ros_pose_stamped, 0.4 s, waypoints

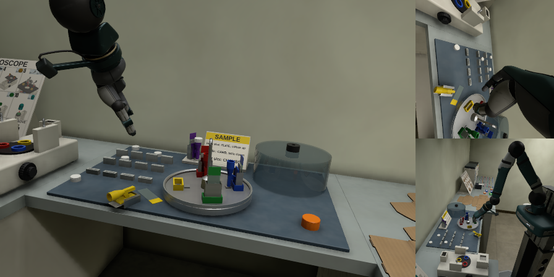R 408 -186 168, -6 -46 -89, 97 17 -15, 21, tips 15 23 124, 16 73 125, 6 44 72. Base. Camera -186 -270 313, 96 -12 -26, -10 -99 7
pose: {position: {x: 0.4083, y: -0.1859, z: 0.1681}, orientation: {x: 0.610, y: 0.756, z: -0.203, w: 0.126}}
gripper: {position: 0.0207}
thumb: {thumb_x: 0.0155, thumb_y: 0.0225, thumb_z: 0.1237}
index: {index_x: 0.0159, index_y: 0.0727, index_z: 0.1251}
middle: {middle_x: 0.0059, middle_y: 0.0436, middle_z: 0.0725}
base: {forward: 0.0000, left: 0.0000, turn_left: 0.000}

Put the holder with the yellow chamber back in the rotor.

pose: {position: {x: 0.3980, y: -0.1725, z: 0.0528}, orientation: {x: 0.506, y: 0.751, z: -0.239, w: 0.350}}
gripper: {position: 0.0318}
thumb: {thumb_x: 0.0146, thumb_y: 0.0147, thumb_z: 0.1245}
index: {index_x: 0.0150, index_y: 0.0796, index_z: 0.1259}
middle: {middle_x: 0.0059, middle_y: 0.0437, middle_z: 0.0744}
